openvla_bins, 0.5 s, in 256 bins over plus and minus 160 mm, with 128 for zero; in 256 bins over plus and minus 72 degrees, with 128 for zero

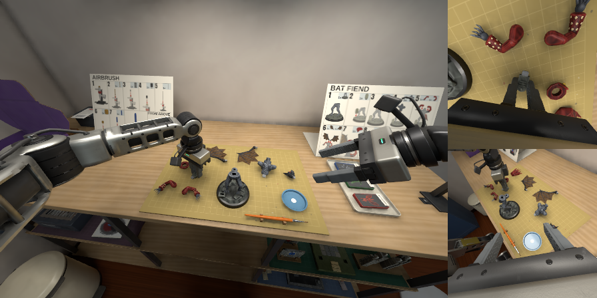R 233 36 350, -59 29 75, 55 -54 64, 85. L -103 89 566, -1 77 64, -80 -39 46, 19. Base. Head 0 40. Camera 452, 0 -76 -64

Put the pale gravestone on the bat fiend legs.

128 128 128 128 128 128 197 128 115 115 129 128 128 1 128 128 128 128 128
